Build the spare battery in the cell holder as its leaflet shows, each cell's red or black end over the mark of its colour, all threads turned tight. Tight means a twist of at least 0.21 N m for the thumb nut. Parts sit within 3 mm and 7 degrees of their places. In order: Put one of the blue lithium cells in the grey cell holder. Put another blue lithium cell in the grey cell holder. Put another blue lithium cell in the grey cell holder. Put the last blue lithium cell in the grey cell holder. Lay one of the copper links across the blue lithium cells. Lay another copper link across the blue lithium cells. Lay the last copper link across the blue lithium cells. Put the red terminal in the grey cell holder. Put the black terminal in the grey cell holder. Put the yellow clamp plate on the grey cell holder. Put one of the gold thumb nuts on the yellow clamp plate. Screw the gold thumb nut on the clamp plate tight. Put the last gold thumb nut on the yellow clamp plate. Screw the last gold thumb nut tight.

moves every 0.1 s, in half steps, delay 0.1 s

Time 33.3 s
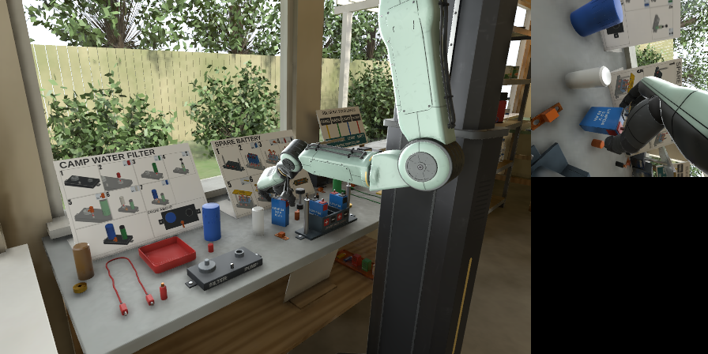C517 R512598508533579552416500554043t520514649i519599650m508552589r487548580e582541405

Rt500505500i500495500
Rt500504500i500495500
Rt500504500i500495500
Rt500503500i500495500
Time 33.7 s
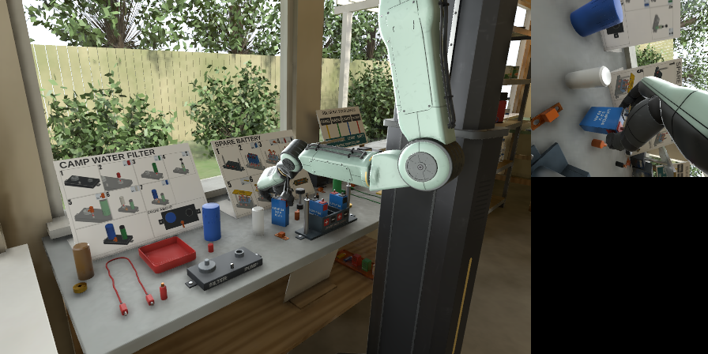C517 R512598508533579552416500554035t520519649i519593650m508552589r487548580e582541405

Rt500503500i501500500
Rt500503500i501495500r500500499
Rt501511498i502488498m500500497r500500497
Rt501518497i502480497m500500496r500500496
Rt501519496i502480496m500500496r500500496
R500498498t501521496i502479496m500500496r500500496
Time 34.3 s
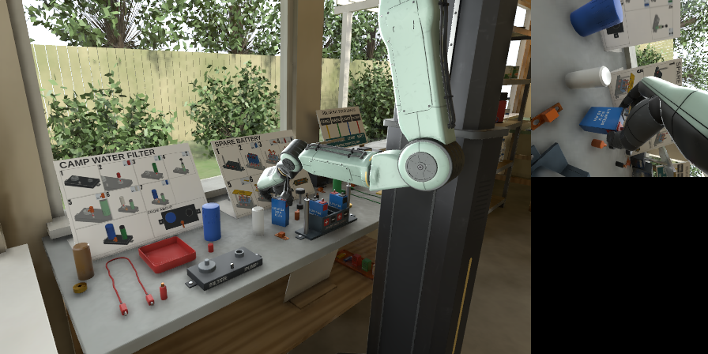C517 R512598508533579552416500554031t519521648i520591650m508552585r487548576e582541405

R500484498m500500496r500500497
R500470500m500500496r500500497
R498466502m500500496r500501497
R498468500
